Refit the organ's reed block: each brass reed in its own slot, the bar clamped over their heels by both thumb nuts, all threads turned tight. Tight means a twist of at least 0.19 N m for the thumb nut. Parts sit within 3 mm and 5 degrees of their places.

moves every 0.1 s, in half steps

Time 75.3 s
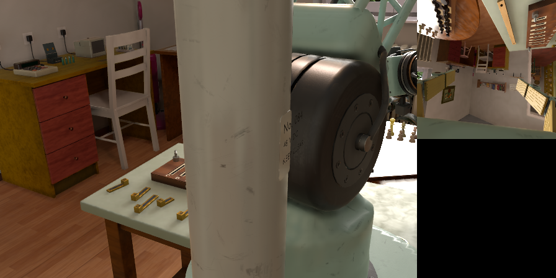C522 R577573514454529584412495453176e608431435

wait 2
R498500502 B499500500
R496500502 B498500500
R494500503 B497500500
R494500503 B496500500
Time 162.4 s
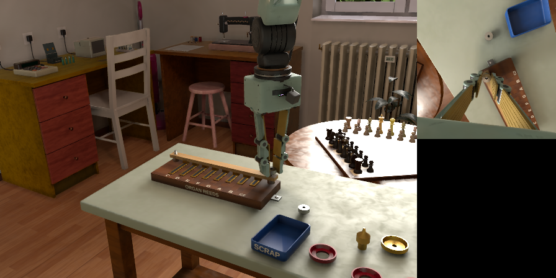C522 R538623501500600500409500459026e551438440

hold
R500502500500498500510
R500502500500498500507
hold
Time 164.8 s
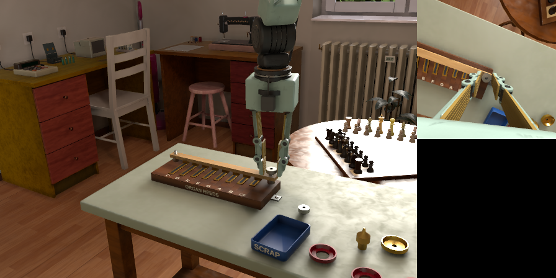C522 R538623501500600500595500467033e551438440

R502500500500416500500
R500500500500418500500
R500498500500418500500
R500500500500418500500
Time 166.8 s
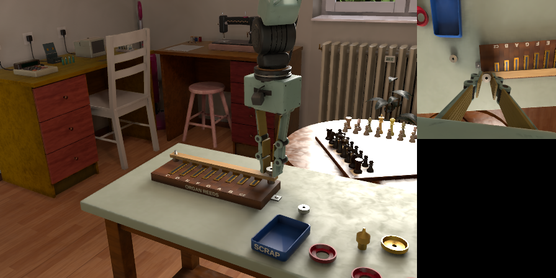C522 R538623501500600500427500569025e551438440

hold
R500500500500508500500
R500500500500536500500
R500500500500566500500
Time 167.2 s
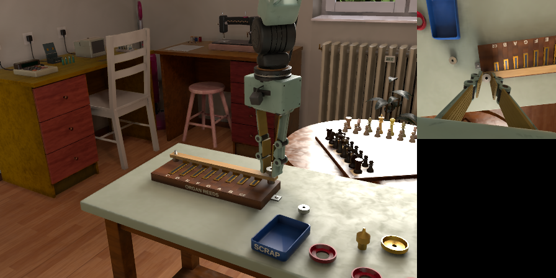C522 R538623501500600500435500576025e551438440

R500500500500582500500
R500500500500584500500
R500500500500582500500
R500500500500582500500
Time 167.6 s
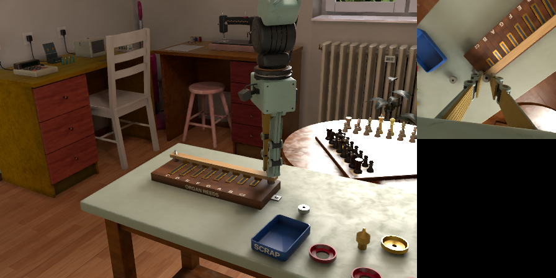C522 R538623501500600500482500598025e551438440

R500500500500584500500
R500500500500584500500
R500500500500582500500
R500500500500582500500
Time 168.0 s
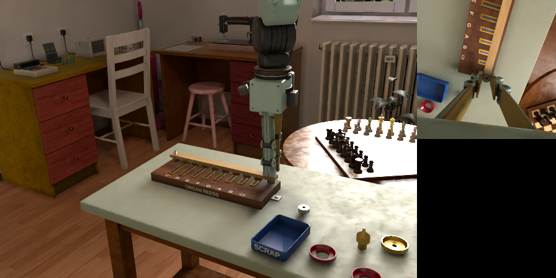C522 R538623501500600500542500591025e551438440

R500500500500582500500
R500500500500584500500
R500500500500584500500
R500500500500582500500
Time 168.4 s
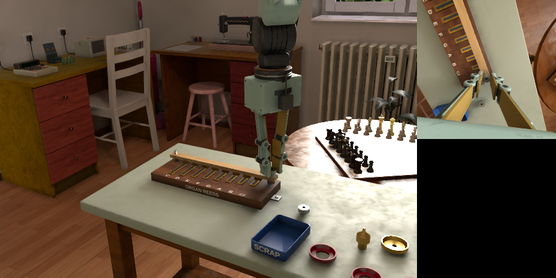C522 R538623501500600500590500544025e551438440

R500500500500582500500
R500500500500584500500
R500500500500584500500
R500500500500582500500
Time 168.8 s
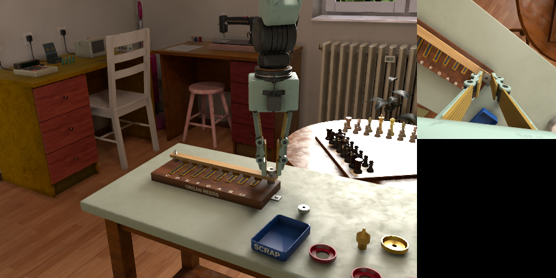C522 R538623501500600500599500485025e551438440

R500500500500582500500
R500500500500582500500
R500500500498582500500
R500500500500584500500
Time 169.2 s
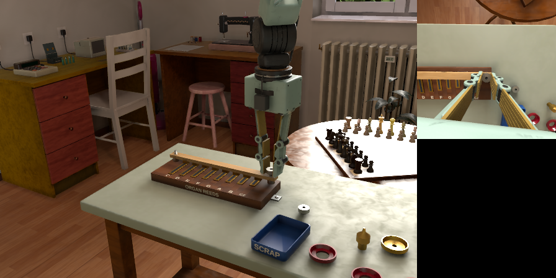C522 R538623501500600500578500437025e551438440

R500500500500584500500
R500500500500582500500
R500500500500582500500
R500500500498584500500
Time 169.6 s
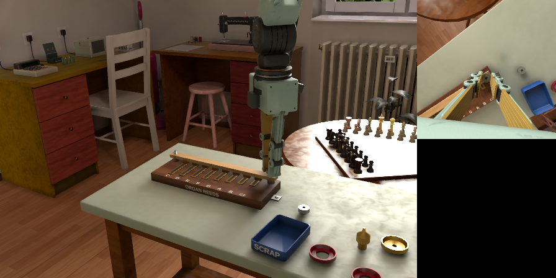C522 R538623501500600500521500402025e551438440

R500500500498584500500
R500500500500582500500
R500500500500582500500
R500500500500582500500
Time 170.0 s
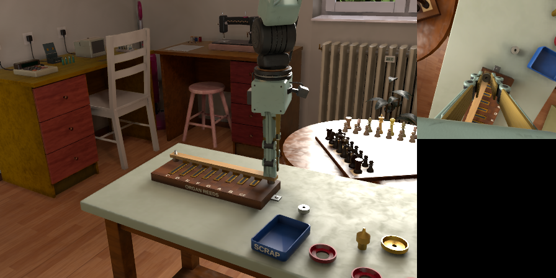C522 R538623501500600500461500408025e551438440

R500500500500584500500
R500500500500584500500
R500500500500582500500
R500500500500564500500
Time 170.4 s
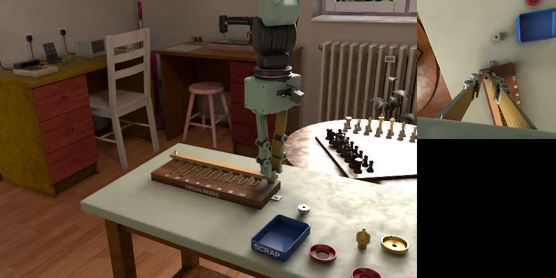C522 R538623501500600500415500447025e551438440

R500500500500532500500
hold
hold
R500500500500500500510
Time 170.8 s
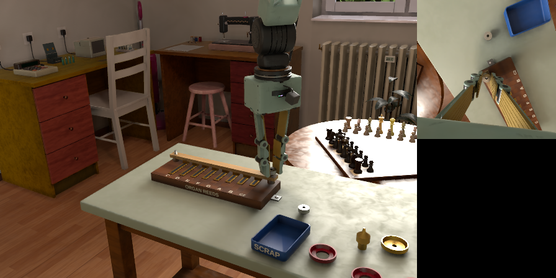C522 R538623501500600500409500459025e551438440

R500500500500500500509
hold
hold
hold
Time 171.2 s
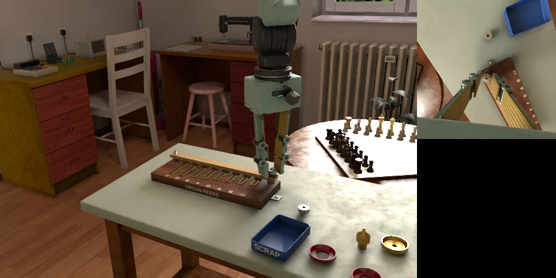C522 R538623501500600500409500460034e551438440

hold
R500500500500494500500
R500500500500466500500
R500500500500436500500
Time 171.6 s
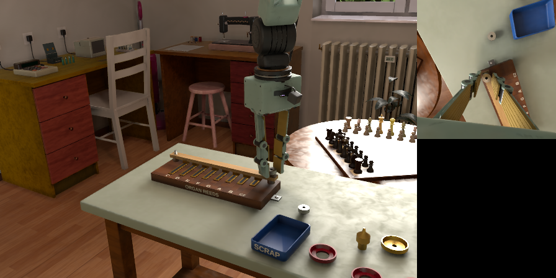C522 R538623501500600500416500445034e551438440

R500500500500420500500
R500500500500418500500
R500500500500418500500
R500500500500418500500
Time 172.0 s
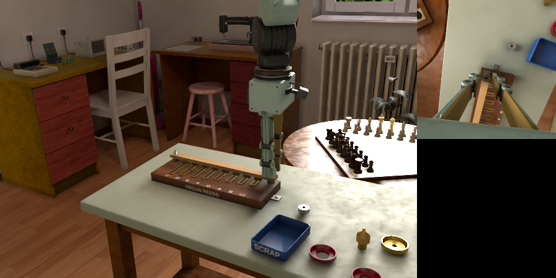C522 R538623501500600500455500411034e551438440

R500500500500418500500
R500500500500418500500
R500500500500416500500
R500500500500416500500
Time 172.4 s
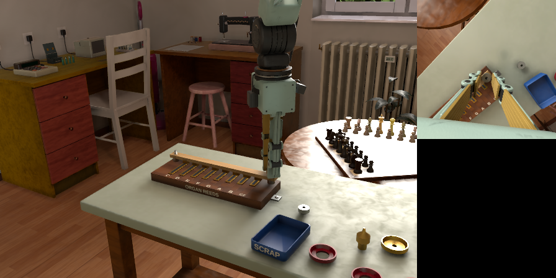C522 R538623501500600500514500401034e551438440

R500500500500418500500
R502500500500418500500
R502500500500418500500
R500500500500418500500
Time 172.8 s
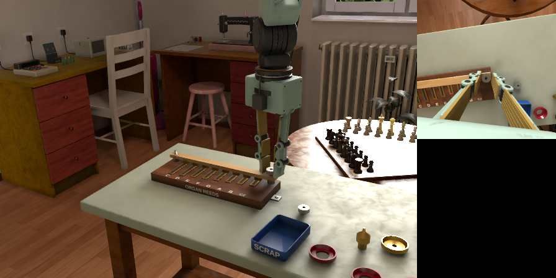C522 R538623501500600500573500432034e551438440

R500500500500418500500
R500500500500418500500
R500500500500418500500
R500500500500418500500
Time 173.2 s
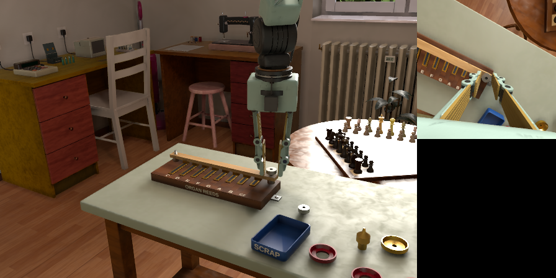C522 R538623501500600500598500478034e551438440

R500500500500418500500
R500500500500418500500
R500500500500418500500
R500500500500418500500
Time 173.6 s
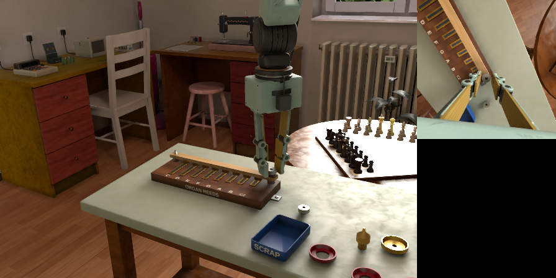C522 R538623501500600500593500537034e551439440

R500500500500418500500
R500500500500418500500
R500500500500418500500
R500500500500418500500
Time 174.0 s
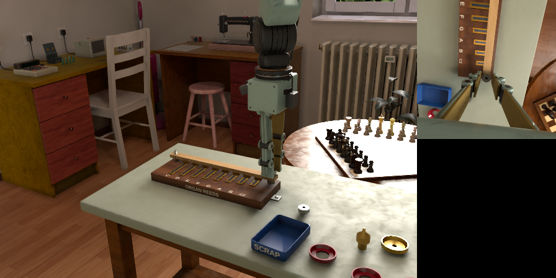C522 R538623501500600500549500587034e551439440

R500500500500418500500
R500500500500418500500
R500500500500418500500
R500500500500418500500
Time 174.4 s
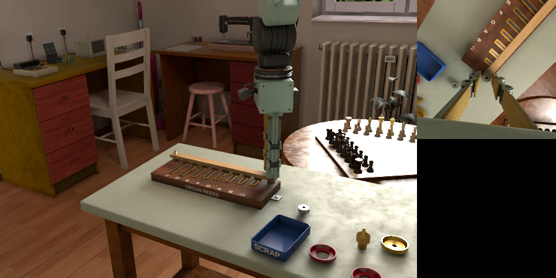C522 R538623501500600499491501600034e551439440

R500500500500418500500
R500500500500418500500
R500500500500418500500
R500500500500418500500
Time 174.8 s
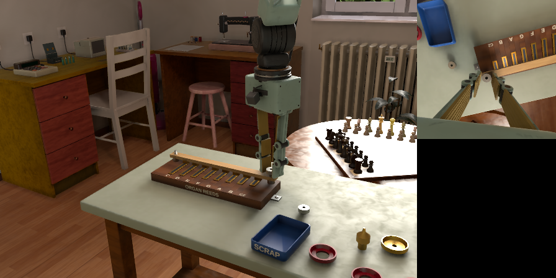C522 R538623501500600499436501577034e551439440

R500500500500418502500
R500500500500418502482
R500500500500438500500
R500500500502470500500
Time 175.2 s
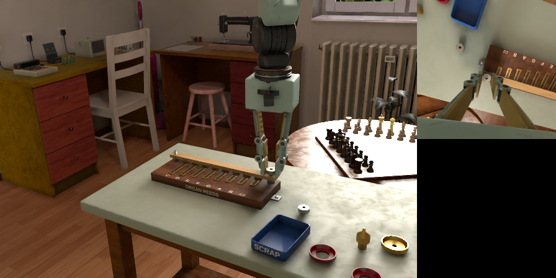C522 R538623502500600500408500538025e551439440

hold
R500500500500502500500
R500500500500522500500
R500500500500554500500
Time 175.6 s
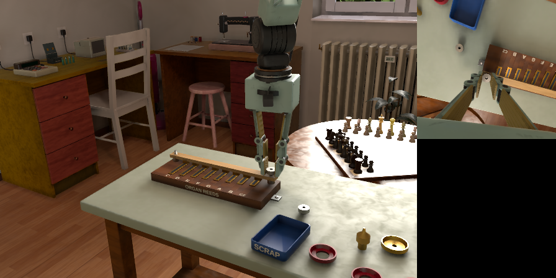C522 R538623501500600500409500540025e551439440

R500500500500576500500
R500500500500584500500
R500500500500584500500
R500500500500582500500
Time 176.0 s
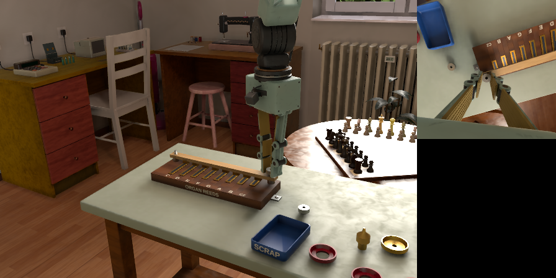C522 R538623501500600500446500584024e551439440

R500500500500582500500
R500500500500582500500
R500500500500582500500
R500500500500582500500
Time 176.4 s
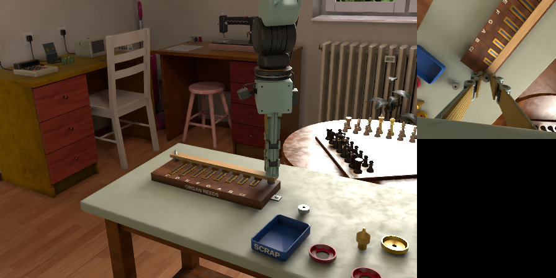C522 R538623501500600500510500599024e551439440

R500500500500582500500
R500500500500582500500
R500500500500582500500
R500500500500582500500
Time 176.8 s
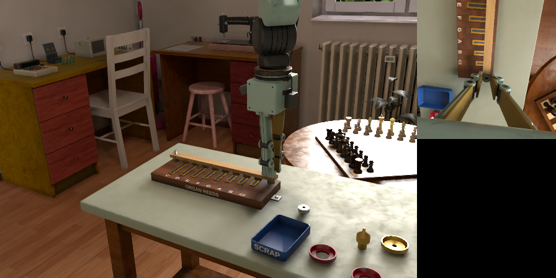C522 R538623501500600500565500576024e551439440

R500500500500582500500
R500500500500584500500
R500500500500584500500
R500500500500582500500
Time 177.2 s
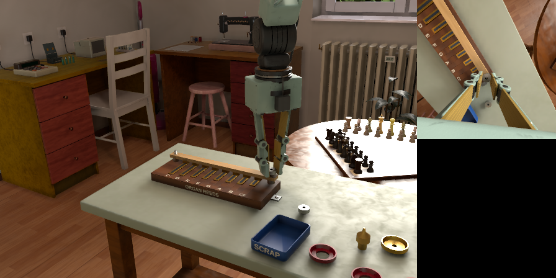C522 R538623501500600500597500525024e551439440

R500500500500582500500
R500500500500582500500
R500500500500582500500
R500500500500582500500
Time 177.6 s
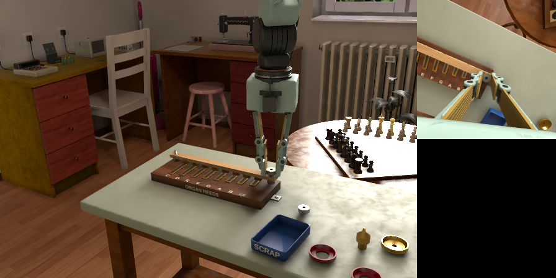C522 R538623501500600500594500466024e551439440

R500500500500582500500
R500500500500582500500
R500500500500582500500
R500500500500582500500
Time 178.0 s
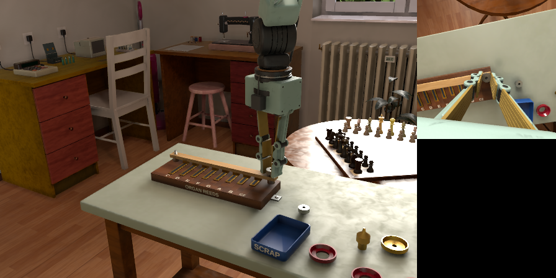C522 R538623501500600500558500419024e551439440

R500500500498582500500
R502500500498582500500
R502500500500582500500
R500500500498582500500
